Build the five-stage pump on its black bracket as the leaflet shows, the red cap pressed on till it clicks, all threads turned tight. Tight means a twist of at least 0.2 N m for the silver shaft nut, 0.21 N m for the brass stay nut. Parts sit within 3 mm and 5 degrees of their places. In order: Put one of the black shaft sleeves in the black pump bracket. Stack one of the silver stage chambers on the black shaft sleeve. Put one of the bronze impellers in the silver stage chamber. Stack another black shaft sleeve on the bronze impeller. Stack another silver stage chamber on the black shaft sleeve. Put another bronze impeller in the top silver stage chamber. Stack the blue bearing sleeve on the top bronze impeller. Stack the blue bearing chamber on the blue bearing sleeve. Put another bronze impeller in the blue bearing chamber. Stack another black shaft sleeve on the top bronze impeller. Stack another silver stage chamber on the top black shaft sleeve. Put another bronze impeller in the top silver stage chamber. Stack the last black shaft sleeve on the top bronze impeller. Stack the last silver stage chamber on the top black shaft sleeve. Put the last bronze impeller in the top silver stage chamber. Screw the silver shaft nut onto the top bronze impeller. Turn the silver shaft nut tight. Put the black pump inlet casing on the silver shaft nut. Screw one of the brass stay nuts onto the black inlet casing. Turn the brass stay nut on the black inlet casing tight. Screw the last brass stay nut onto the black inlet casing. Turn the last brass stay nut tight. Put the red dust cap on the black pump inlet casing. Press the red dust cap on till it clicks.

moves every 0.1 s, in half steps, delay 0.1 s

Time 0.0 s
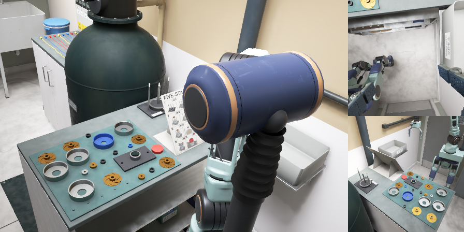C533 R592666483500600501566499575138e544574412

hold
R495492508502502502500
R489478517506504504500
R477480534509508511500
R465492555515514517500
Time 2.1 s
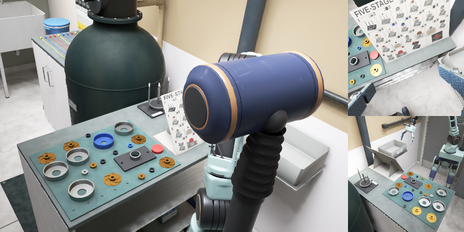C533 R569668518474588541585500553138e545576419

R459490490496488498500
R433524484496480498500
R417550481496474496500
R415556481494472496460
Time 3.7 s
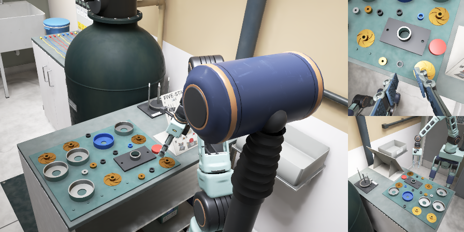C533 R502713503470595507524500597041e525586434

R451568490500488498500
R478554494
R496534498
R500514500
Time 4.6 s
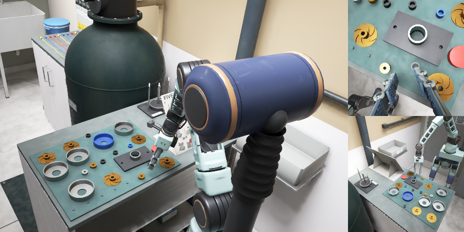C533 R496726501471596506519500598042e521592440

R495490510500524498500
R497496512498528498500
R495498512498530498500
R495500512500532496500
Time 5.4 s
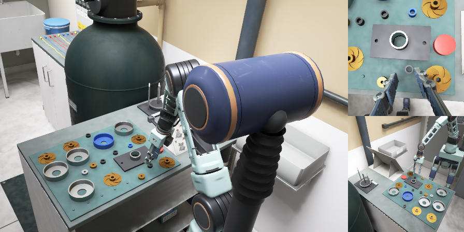C533 R494724506479597516560500580041e512592435

R493506511498528498500
R497512510498524498500
R499530506500514498500
R500544502
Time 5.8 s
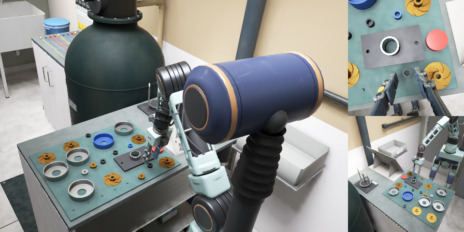C533 R493726508484597518574500567041e506594436

R500544500
R500530500
R498514500500500502500
hold
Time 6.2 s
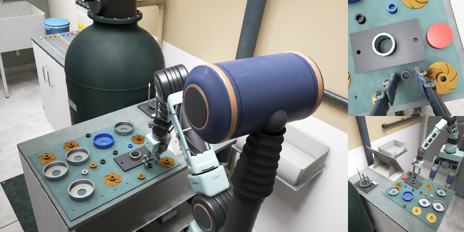C533 R493734508484597519575499566041e507598440

R500500500500500500500
R500500500500500500471
hold
hold
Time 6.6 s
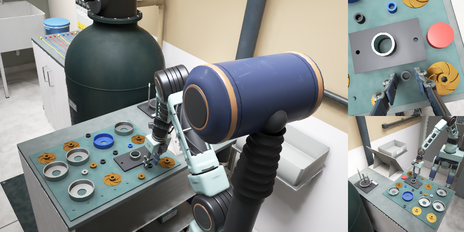C533 R493734508484597519575500566038e507598440

hold
hold
hold
hold
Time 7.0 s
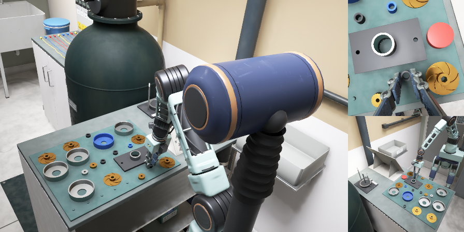C533 R493734508484597519575500566022e507598440

hold
R500478500e489490483
R496454500e489480469
R478436502e485476461
R457430506500498498500
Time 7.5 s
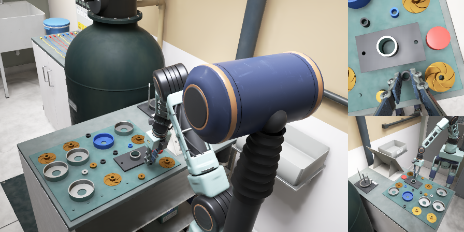C533 R491725508484597519575500566022e505594434

R433436510498496498500
R415448513500494500500
R411454512500494500500
R411454512500496500500
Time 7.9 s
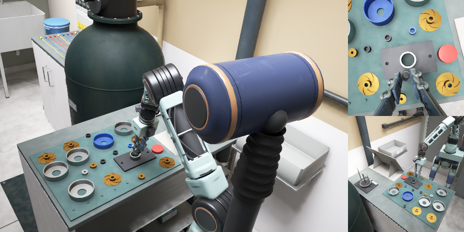C533 R474713511484597517572500569022e498594428

R409456512500494500500
R411460512500494500500
R408458514500494502500
R408460514500494502500
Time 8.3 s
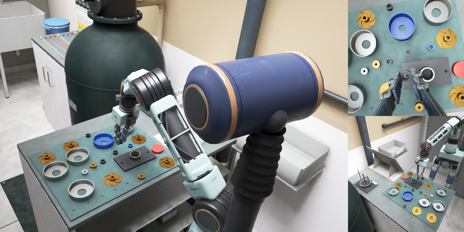C533 R454703513483597516569500572022e491598426

R406462514500494502500
R407464512502496500500
R407464512502496500500
R411466512500494502500
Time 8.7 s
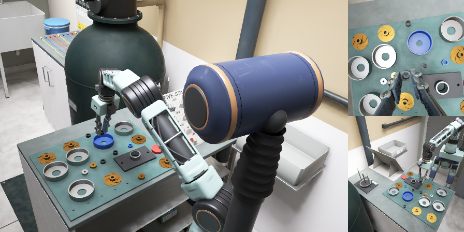C533 R433695516483597516567499575022e484606429

R427488512
R451510510
R476510504
R494502501
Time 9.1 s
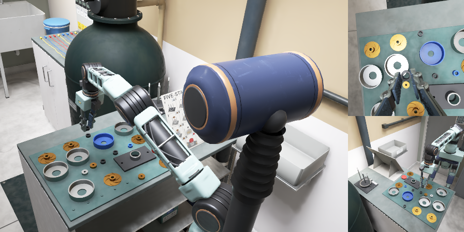C533 R421694517482597515565500576022e480615433

hold
hold
R500500500
R500490500e494492496
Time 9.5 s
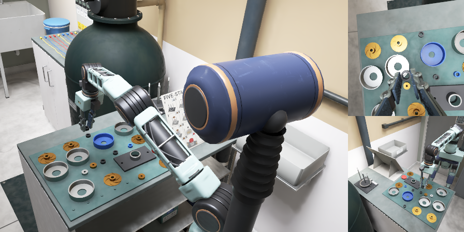C533 R421694517482597515565500576022e481614433

R500472500e494476496
R500460500e498462498
R500458500e500458500
R500466500e500464500
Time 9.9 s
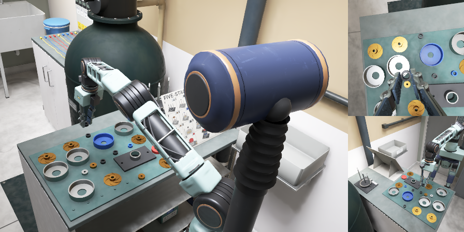C533 R421686517482597515565500576022e480607432

R500482500e500478500
hold
hold
hold
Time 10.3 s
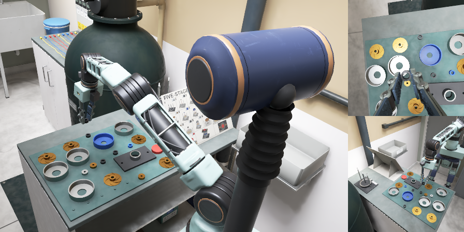C533 R421684517482597515565500576022e480605433

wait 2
B500499500
B501497499
B502494499
B503491498
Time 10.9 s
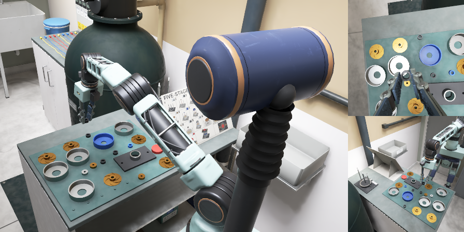C533 R422684518482597515565500576022e480605434

B504488497
B505485497
B506482497
B507480496
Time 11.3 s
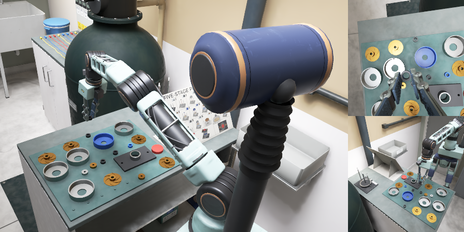C533 R425684525482597515566500575022e484605441

B507477495
B508475495
B509472494
B509471494
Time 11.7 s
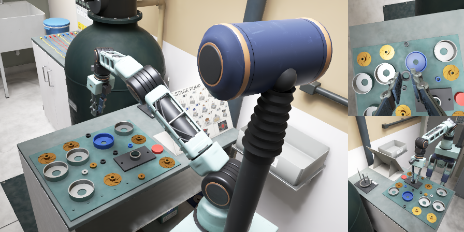C533 R432684537482597516567500574022e489605453

B510469493
B511467493
R500500502 B511465493
B511463493
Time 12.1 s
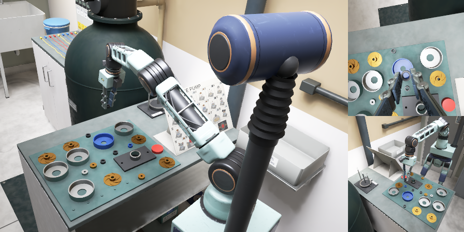C533 R441684553483597516568500573022e497605468

B512463492
B512463492
B512462492
B512461492
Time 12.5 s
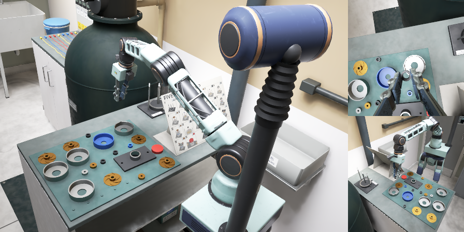C533 R452684572483597516570500571022e506605485

B513461492
B513462492
B512462492
B512462492
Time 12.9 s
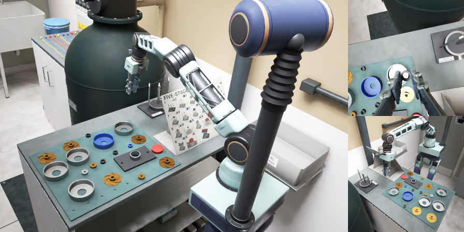C533 R464684591483597517572500569022e516605503

B512463492
B512464492
B511466493
B510467494
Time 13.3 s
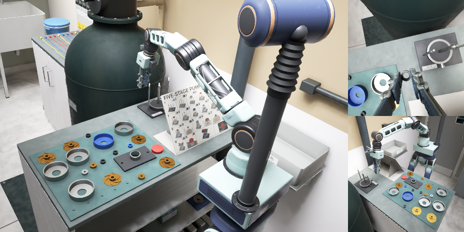C533 R476684608484597517574500568022e526605519

B510469494
B509471494
B509472494
B508474494
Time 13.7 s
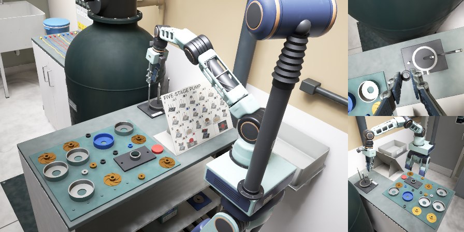C533 R487684622484597518575500566022e534605532

B507477495
B506480496
B506482497
B505486497
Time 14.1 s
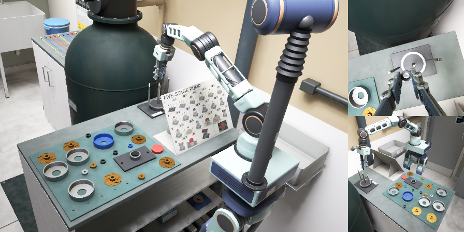C533 R494684633484597518576500565022e540605541

B504488497
B503491498
B502494499
hold
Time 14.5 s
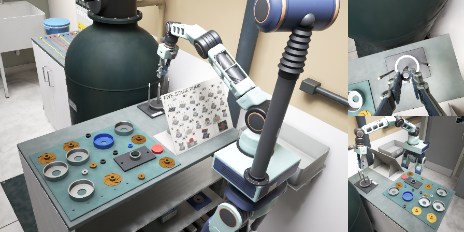C533 R498684638484597518576500565022e543605545

hold
R498502498
R488512497
R478526494502498500500
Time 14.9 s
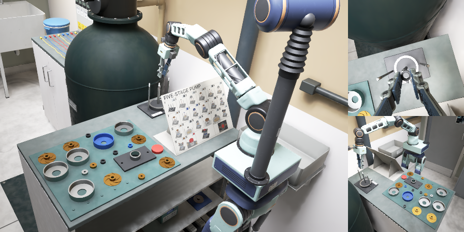C533 R498684638484597518576500565022e542605545

R482546494
R494558497
R500548500
R502534500
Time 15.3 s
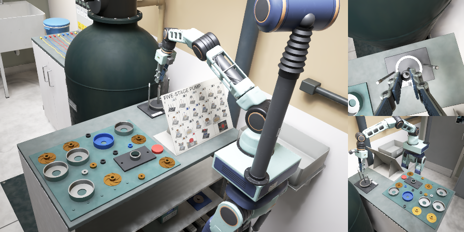C533 R495695637484597518576500565022e540608545

R500524500
R500530500
R500550500
R500568498
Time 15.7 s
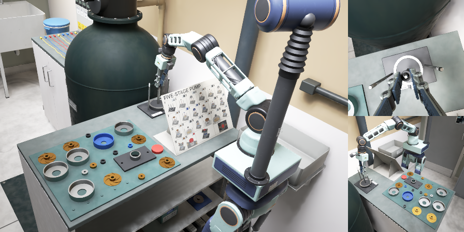C533 R495702637484597519576500565022e539611546

R500584498
R498590500
R498582500
R500564498
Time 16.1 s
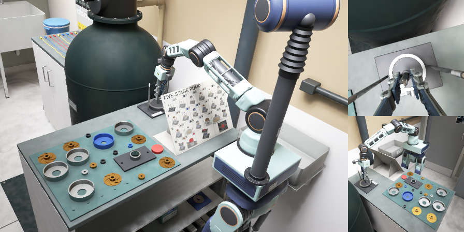C533 R495720637485597518576500565022e538620550

R500538498
R498520498
hold
hold
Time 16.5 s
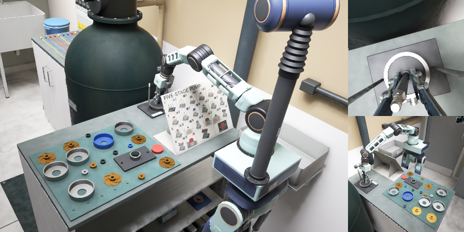C533 R495728637484597519576500565022e537623551

R500500498
hold
R500500498500500500514
hold
hold
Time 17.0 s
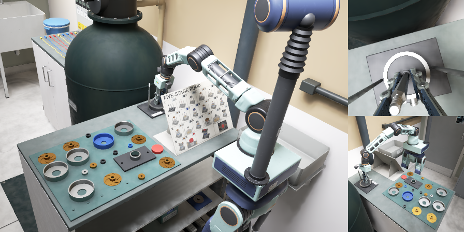C533 R495728637484597519576499565032e537622550

R500498502
hold
hold
hold
hold
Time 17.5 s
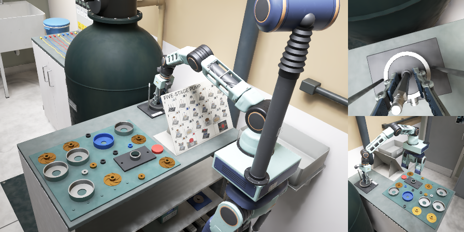C533 R495728637484597519576499565036e537623550

hold
R502500502
hold
R500500500
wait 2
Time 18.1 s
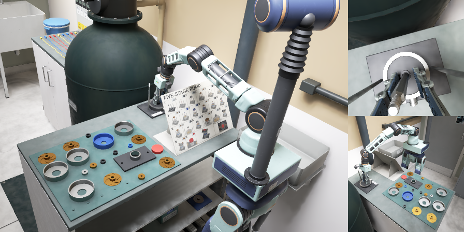C533 R495728637484597519576499565036e537623551

R500476500e497490494
R500448500e499474488
R500418500e505460486
R500402500e509454485
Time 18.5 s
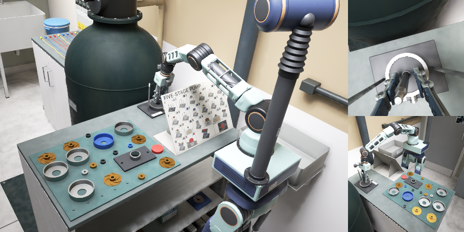C533 R495720637484597519576500565036e538617548

R500392500e511454485
R500394498e511458485
R497398492e509460485
R490406479e506460480
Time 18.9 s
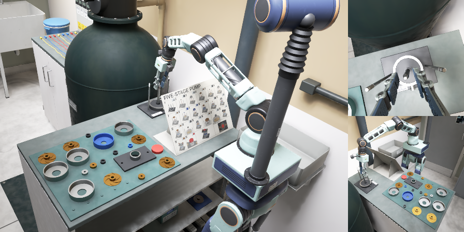C533 R495696637484597519576500565036e540607544

R474436450498500498500e493460459
R459472420496500498500e479462444
R449506411496500498500
R445526413496500498500
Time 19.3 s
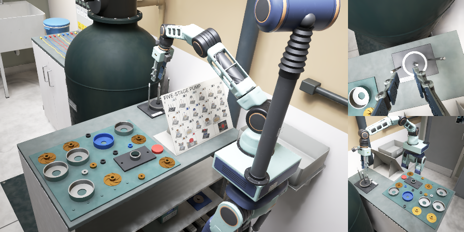C533 R488685624485597518576500565036e537598533

R445540419496498496500
R443546419496498496540
R444550421496500498540
R444552421496500498540
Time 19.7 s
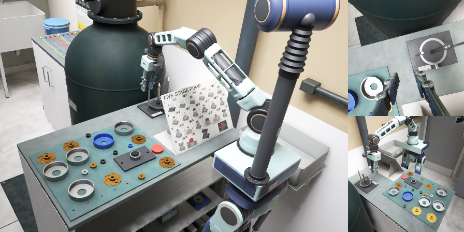C533 R476694606487598515575500566043e531599524

R444554423498500498540
R444554423498498498540e465524461
R446552423496498498538e465528463
R446554425e469530467
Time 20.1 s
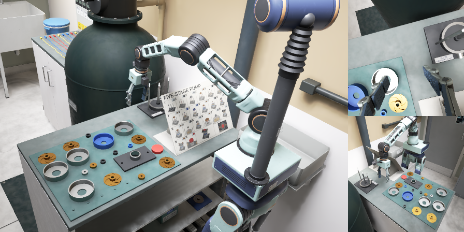C533 R464706589489598513575499566097e523604515

R450558431498500500500e470534471
R453562436498500500500
R471558459498500500500
R487552483
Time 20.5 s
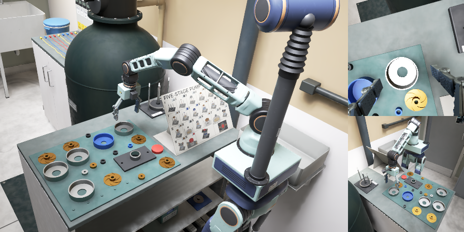C533 R453719574490599512575500566114e517612510

R498528500
hold
hold
hold
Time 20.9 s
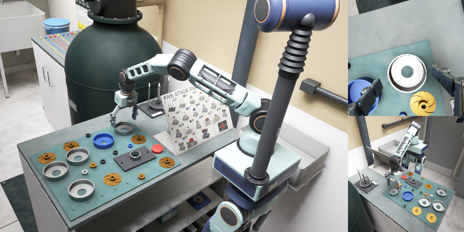C533 R453724573490599512575500566114e516614511

R500526500
R502552500
R502552502
R500532502
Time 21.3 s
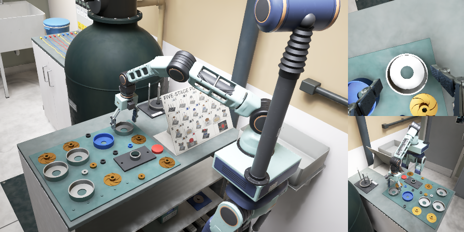C533 R453731573490599511575500566114e515619512

R500514500
hold
hold
R500500500500500500474
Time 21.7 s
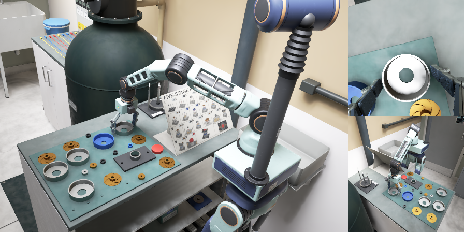C533 R453734573490599511575500566114e515620513

hold
hold
hold
hold
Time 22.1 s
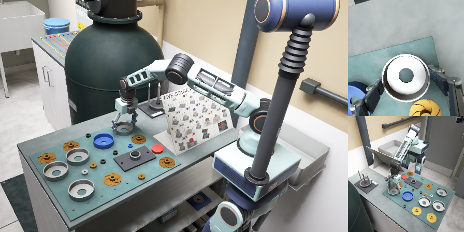C533 R453734573490599512575500566100e515620513

hold
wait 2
R500476500
R502450502
R509422515502504500500
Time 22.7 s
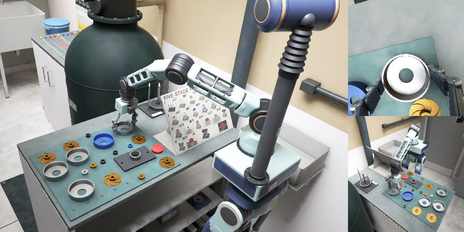C533 R453731573490599511575500566099e516617512

R522410530502510500500
R534412547500514500500
R545422560498518500500e523468518
R547426566500520500500
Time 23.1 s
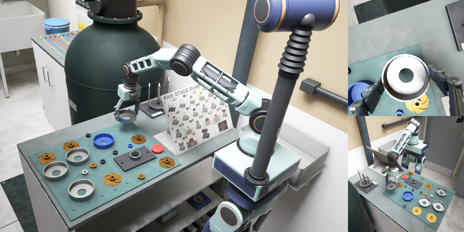C533 R459713581491599513580500560099e521607514

R547428564500520500500
R547428564500520500500
R547430566500520500500
R547432566500522500500
